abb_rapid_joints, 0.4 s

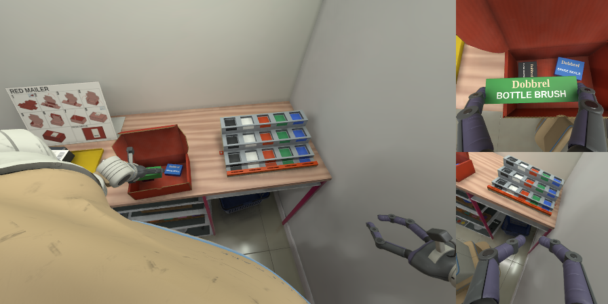R joints 2 54 -12 119 -48 -15 131, 395 -244 1128, 54 57 -62, 81 -55 20, 22, tips 0 -19 146, 0 19 147. L joints -36 12 32 120 -23 -64 140, 207 524 998, 33 39 -86, 67 -74 -8, 126, tips 0 79 143, 0 -82 142. Torso joints 754. Base. Head 31 53. Camera 76 37 1616, 52 31 -80, 51 -86 0
T_ROB_R: MoveAbsJ [1.6,53.8,-11.9,118.7,-48.2,-14.5,130.6], vmax, fine, tool0;
T_ROB_R: g_MoveTo 21.8;
T_ROB_R: Set_thumb [0.0,-19.2,145.8];
T_ROB_R: Set_index [0.0,19.1,146.6];
T_ROB_L: MoveAbsJ [-35.9,12.1,31.6,120.5,-23.3,-64.2,139.7], vmax, fine, tool0;
T_ROB_L: g_MoveTo 126.1;
T_ROB_L: Set_thumb [0.0,79.1,142.9];
T_ROB_L: Set_index [0.0,-81.6,141.5];
Set_torso [754.3];
Set_base [0.0,0.0,0.0];
Set_head [30.7,52.7];

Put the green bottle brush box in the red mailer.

T_ROB_R: MoveAbsJ [1.7,53.8,-11.9,118.7,-48.2,-14.5,130.7], vmax, fine, tool0;
T_ROB_R: g_MoveTo 22.6;
T_ROB_R: Set_thumb [0.0,-19.3,145.8];
T_ROB_R: Set_index [0.0,19.8,146.7];
T_ROB_L: MoveAbsJ [-32.5,13.4,14.0,112.9,0.5,-59.0,130.2], vmax, fine, tool0;
T_ROB_L: Set_thumb [0.0,66.3,147.8];
T_ROB_L: Set_index [0.0,-60.5,148.7];
Set_base [0.1,-0.1,0.0];
